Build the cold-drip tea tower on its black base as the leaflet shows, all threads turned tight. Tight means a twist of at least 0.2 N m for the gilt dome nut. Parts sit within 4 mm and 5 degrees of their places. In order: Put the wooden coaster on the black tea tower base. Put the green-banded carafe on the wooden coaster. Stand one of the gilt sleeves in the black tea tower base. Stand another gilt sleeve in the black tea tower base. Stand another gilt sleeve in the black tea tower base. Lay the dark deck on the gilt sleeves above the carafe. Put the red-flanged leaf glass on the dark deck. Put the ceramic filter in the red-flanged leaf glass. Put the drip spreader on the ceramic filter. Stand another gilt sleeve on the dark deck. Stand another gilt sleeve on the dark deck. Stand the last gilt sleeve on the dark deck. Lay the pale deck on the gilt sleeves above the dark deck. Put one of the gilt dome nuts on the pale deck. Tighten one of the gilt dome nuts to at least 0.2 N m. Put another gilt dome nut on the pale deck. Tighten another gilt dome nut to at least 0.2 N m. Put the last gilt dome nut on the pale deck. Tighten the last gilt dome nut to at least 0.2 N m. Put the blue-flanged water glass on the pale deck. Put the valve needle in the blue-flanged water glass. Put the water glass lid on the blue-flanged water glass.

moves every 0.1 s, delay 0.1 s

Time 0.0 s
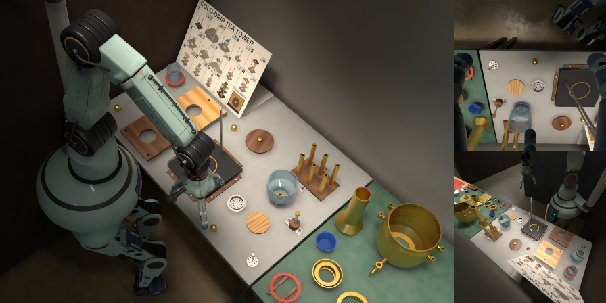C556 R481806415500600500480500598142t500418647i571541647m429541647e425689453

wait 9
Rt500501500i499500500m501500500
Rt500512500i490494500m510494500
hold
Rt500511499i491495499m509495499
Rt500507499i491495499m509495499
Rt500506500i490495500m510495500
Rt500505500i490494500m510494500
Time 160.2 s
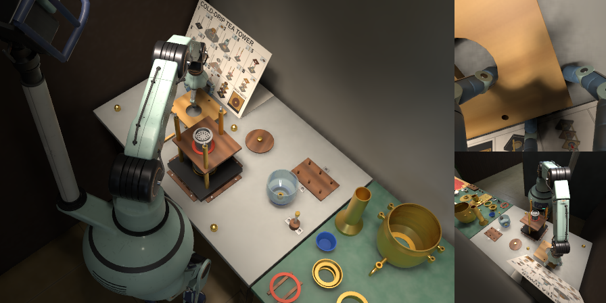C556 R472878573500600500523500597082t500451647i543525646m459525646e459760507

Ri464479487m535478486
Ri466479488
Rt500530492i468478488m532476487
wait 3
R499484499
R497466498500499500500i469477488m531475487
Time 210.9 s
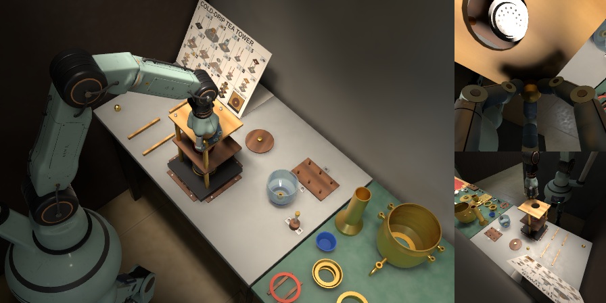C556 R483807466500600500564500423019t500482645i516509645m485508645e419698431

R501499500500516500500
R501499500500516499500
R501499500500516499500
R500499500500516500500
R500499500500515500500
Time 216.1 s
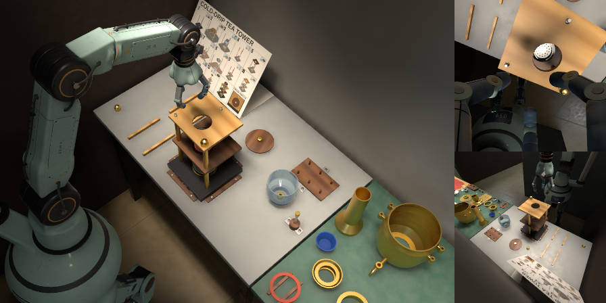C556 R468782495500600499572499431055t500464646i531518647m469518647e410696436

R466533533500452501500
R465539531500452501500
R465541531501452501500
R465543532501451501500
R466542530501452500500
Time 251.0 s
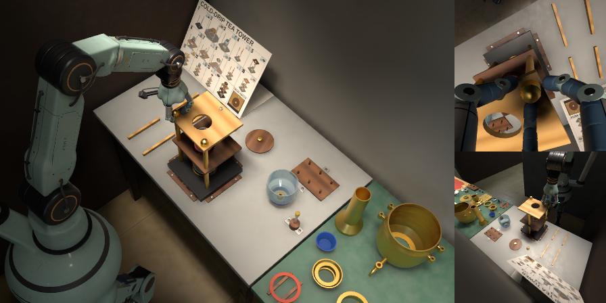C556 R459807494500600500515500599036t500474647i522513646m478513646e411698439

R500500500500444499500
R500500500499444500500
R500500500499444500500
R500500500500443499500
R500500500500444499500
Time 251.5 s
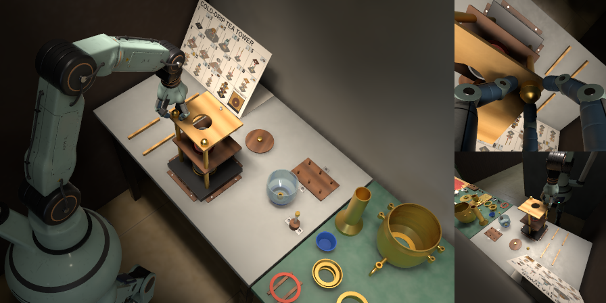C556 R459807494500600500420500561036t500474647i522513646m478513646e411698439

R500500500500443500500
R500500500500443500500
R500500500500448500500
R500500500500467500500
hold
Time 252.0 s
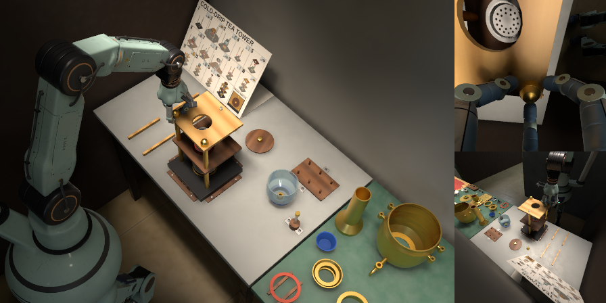C556 R459807494500600500410500456036t500474647i522513646m478513646e411698439

hold
R500500500500500500500
hold
Rt500505500i496498500m504498500
R500500500500503500500i492495500
R500500500500506500500t500506500i496498500m504498500
R500500500500509500500t500506500i496498500m504498500
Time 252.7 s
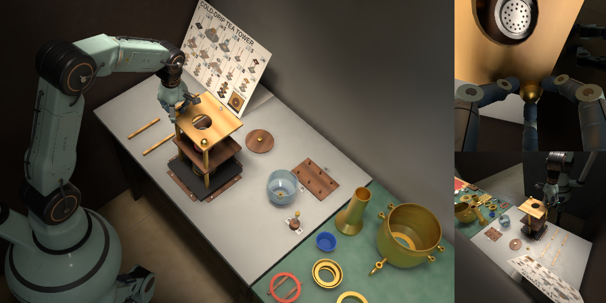C556 R459807494500600500411500455027t500478647i518510646m480511646e411698439

R500499500500514500500i500501500m504498500
R500500500500527500500t500501500m504498500
R500500500500539500500t500508496i489494495m509494495
R500500500500547500500t500515492i481489489m517488489
R500500500500552500500t500520489i477486485m522485484
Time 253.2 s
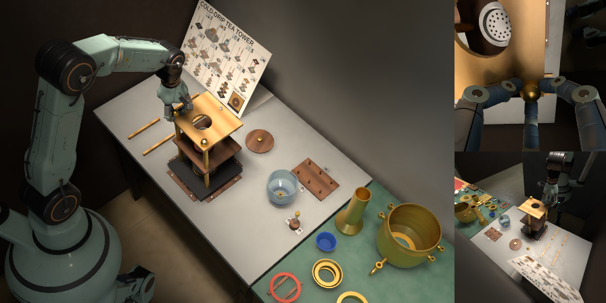C556 R459807495500600500400500503021t500482647i516510646m484511647e411698439

R500500500500554500500t500521488i476486484m523484483
R500499500500554500500t500523487i474484482m525483481
R500499500500554501500t500524486i473483481m526482480
R500499500500554501500i472483479m527481479
R500499500500555500500i473483480
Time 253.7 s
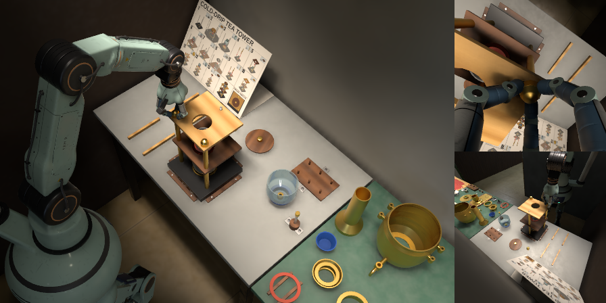C556 R459807494500600500450500587019t500483646i515510645m485510645e411698440

R500499500500555500500
R500499500501555500500
R500499500501555500500
R500499500500555500500
R501499500500554500500m526480480
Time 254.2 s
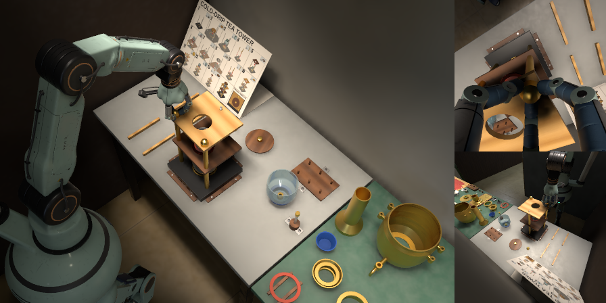C556 R459808494500600500550500587019t500483646i514510645m485510645e411698440

R500499500500555500500
R500499500501554500500
R500499500501548500500
R500499500500541500500
R500499500500536500500t500522488i477484484m523482483
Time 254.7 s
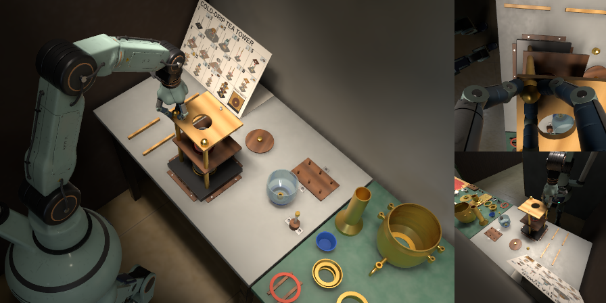C556 R459808494500600500600500508019t500483646i514509645m485510645e411698440

R500499500500531500500t500517491i482487489m517484488
R500499500500526500500
R500499500500523499500t500518491
R500499500500521499500t500520490i479487487m519484487
R500499500500519500500t500523488i476486484m522482484
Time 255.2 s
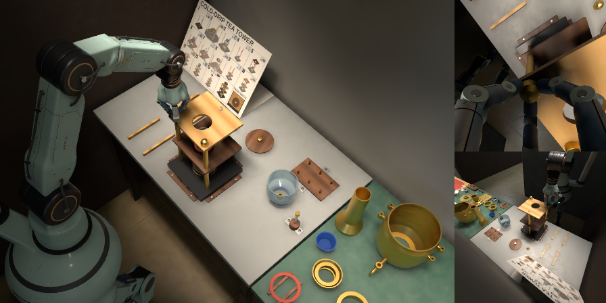C556 R459808494501600500590499457020t500482646i515509646m485509646e411698439

R500499500500517500500t500519490i480488488m518484487
R500499500500517500500t500521488i478487485m520483485
R501499501500516500500t500523487i475486483m523483483
R501499501500516500500t500525486i471485480m525486482
R501499500500516500500t500525485i471484479m526487482
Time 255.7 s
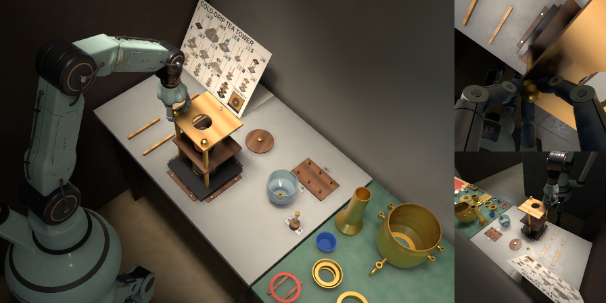C556 R459808494500600500572500431019t500482646i516508646m484505645e411698440

R501499500500515500500
R501499500500511500500t500524486
R502499500500507500500i471485480m525487483
R502499500500506500500
R502499500501506500500
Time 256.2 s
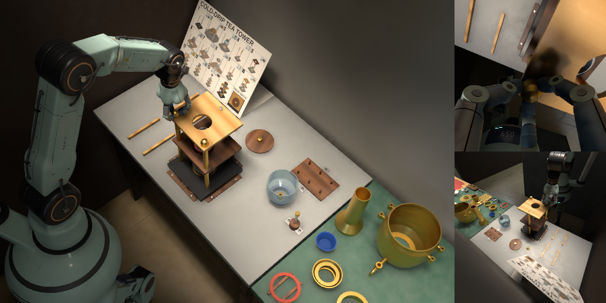C556 R459808494500600499556500417019t500483646i517507646m485506645e411698440

R502499500501506500500
R502499500500505499500
R502499500500505499500
R502499500500506500500
R502499500500506500500
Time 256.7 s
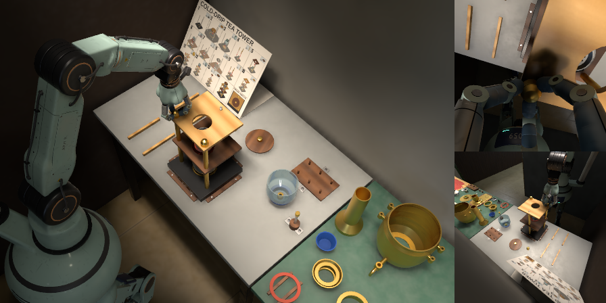C556 R459808494501600500547500412019t500483646i517507646m486507645e411698439

R502499500500505500500i469487479m524487483
R502499500500505500500
R503499500500506500500
R503499500500506500500
R502499500500506500500
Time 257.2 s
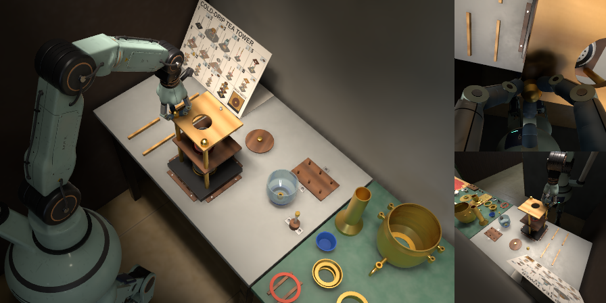C556 R459808494500600500538500408019t500483646i518507646m486507645e411698440

R502499500500506500500
R503499500500505500500
R501500500500499500500i468488479m523486484
hold
hold
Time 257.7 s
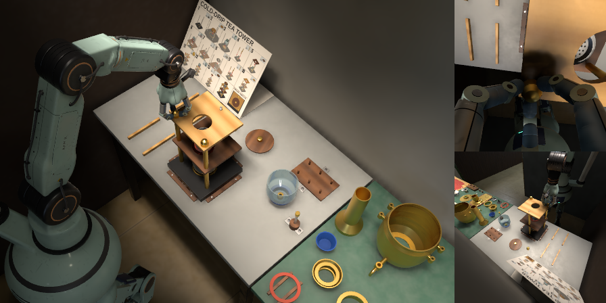C556 R459808495500600500534500406018t500483646i518508646m486508645e411698440

hold
hold
R501500499500511500500
R501500499500521500500t501523486i467488478
R501500500500516500500
hold
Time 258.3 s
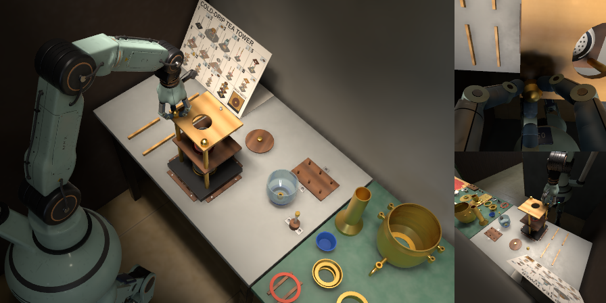C556 R458808495500600500520500402019t500483646i519507646m487508645e411698440

Rt501523486i465490477m522484484
hold
R500500500500500500500t501524486i464489476m522483483
Rt501524486
Rt501523486i463490476
Rt501523486
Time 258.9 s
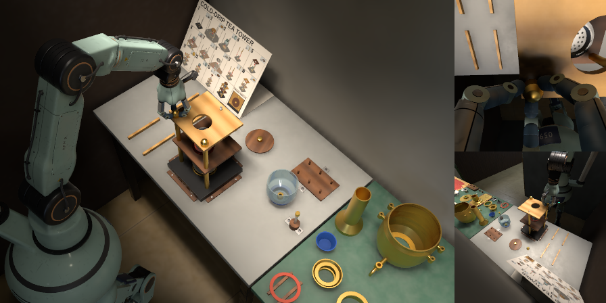C556 R458808495501600499516499401018t500484645i519508646m487509645e411698440

Rt501523486
Rt501522487i465487476m522484484
Rt501511495i482493492m511492494
Rt500499500i500500501m500500501
Rt500498500i502501500m498501500
Rt500496500i503502500m496502500
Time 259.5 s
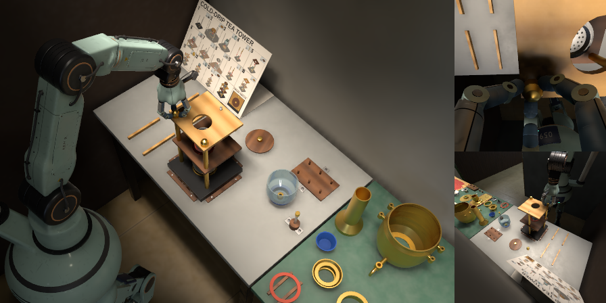C556 R458807495501600499516499401022t500482646i520509647m485509646e411698440

Rt500491500i506505499m492505500
Rt500489500i506507499m490505500
Rt500492501i506507500m493504501
Ri501502500
R501500500
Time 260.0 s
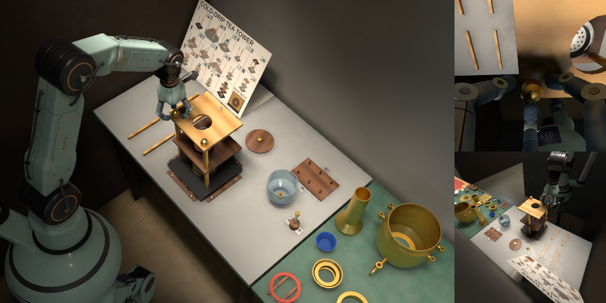C556 R458808495500600499515499401042t500471647i527516646m476514646e411698440

R501499499500501500500
R501491499
R500479499
R500480500
R500490500
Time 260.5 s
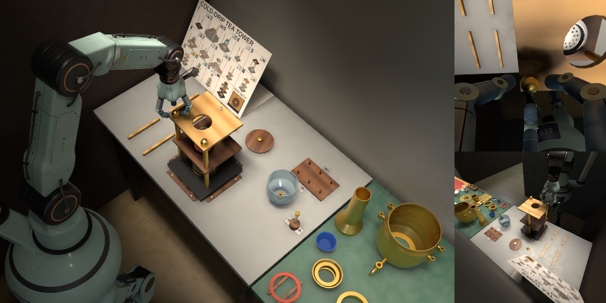C556 R459801494501600500515500401041t500471647i525514646m476515646e409696437

hold
hold
hold
R500498500
R500489500
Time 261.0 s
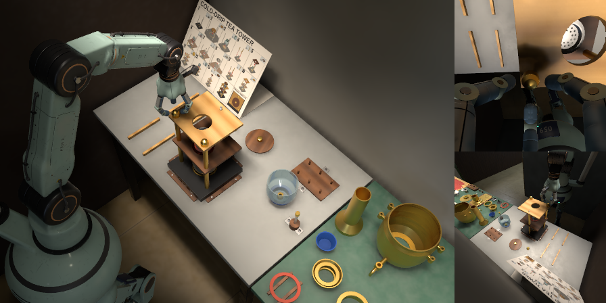C556 R459800494500600499515499401041t500471647i525514646m476515646e409696437

R500479500
R500475500
R500477500501500501500
R500486500
hold
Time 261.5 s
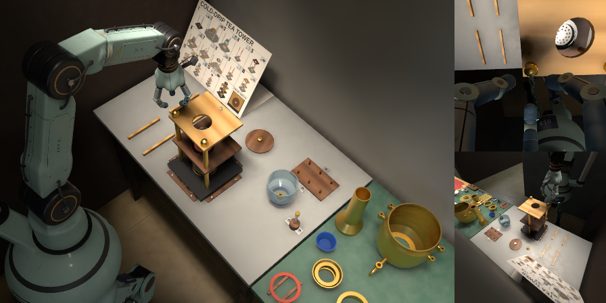C556 R459790494500600501514501401041t500471647i525514646m476515646e406694434

hold
hold
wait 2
B505497500
B513491500
B522484500
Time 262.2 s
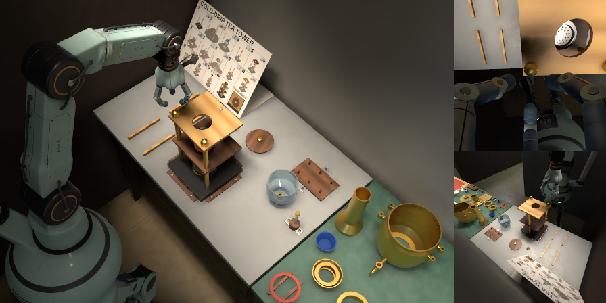C556 R460789495500600501515501401041t500471647i525514646m476515646e409694435

B530478500
R502501501 B538473500
B542469499
B546466499
B548466500
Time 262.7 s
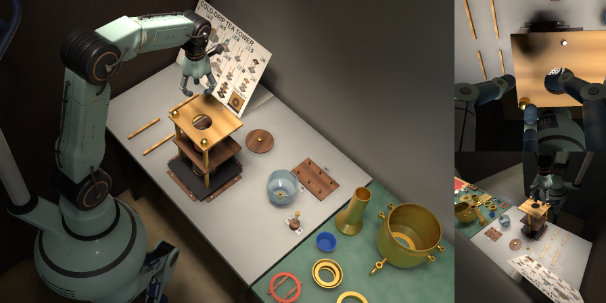C556 R484789508500600501514501401041t500471647i525514646m476515646e432694447

B547467500
B545468499
B540471499
B535475500
B528480500
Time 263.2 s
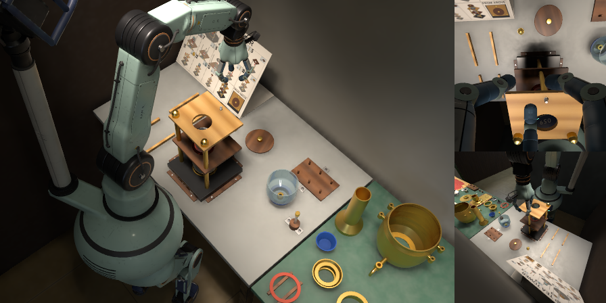C556 R510790522499600500514500401041t500471647i525514646m476515646e457694461

B520485500
B511492500
hold
hold
hold
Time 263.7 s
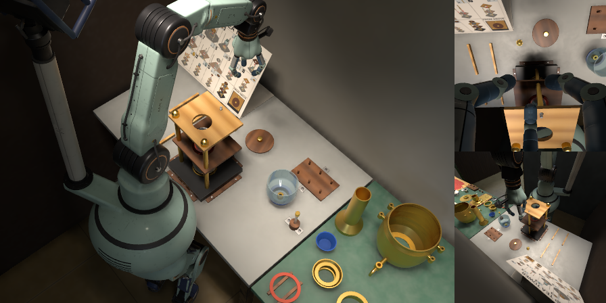C556 R515790525500600500514500401041t500471647i525514646m476515646e463694464

hold
hold
hold
hold
R499512502500488500500t500495500i504503501m495502501
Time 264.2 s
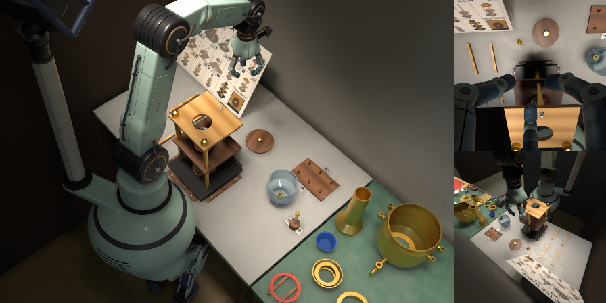C556 R515790525500600500514500401041t500471647i525514646m476515646e463694464

R498527504500474500500t500493500i505503501m493503501
R498539506500462500500m494503500
R497546507500454499500t500497500
R497549507501451499500
R497550507501450500500
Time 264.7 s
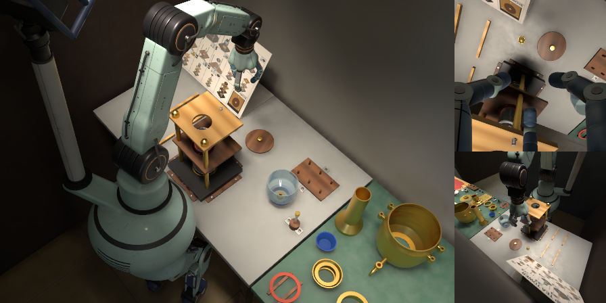C556 R514811528500600500577500436054t500464647i530517647m470518646e469699473

R497551507500449500500
R496551507500449499500
R496550507501450499500
R497550506501450500500
R497551506500450500500
